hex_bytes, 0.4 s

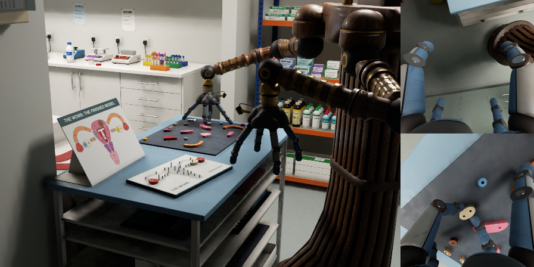R 48 748 2737, 0 100 0, -29 0 -96, 26, tips 0 -23 179, 137 0 165, 0 23 179, -140 0 162. L 220 539 1536, 0 100 0, -16 0 99, 195, tips 0 110 179, 110 0 179, 0 -110 179, -110 0 179. Base. Camera 774, 0 29 96, 100 -1 0

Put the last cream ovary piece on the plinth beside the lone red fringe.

7FF7FE7D3800800800F0B8008008007F180080E8007F27F783880082A800800800800800800000800800800800800800800800800800800800800800800
